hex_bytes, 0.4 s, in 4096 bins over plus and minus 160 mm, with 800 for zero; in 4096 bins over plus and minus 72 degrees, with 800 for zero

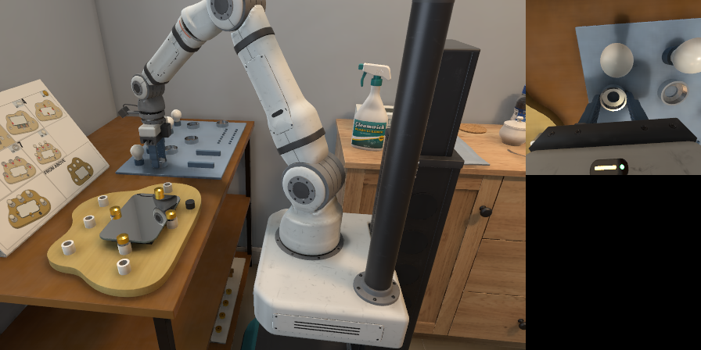R -314 451 969, 0 100 -1, 8 1 100, 46. Base. Camera 1261, 0 46 89, 100 0 0

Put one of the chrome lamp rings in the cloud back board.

85367E4E8800800800AA5800800800
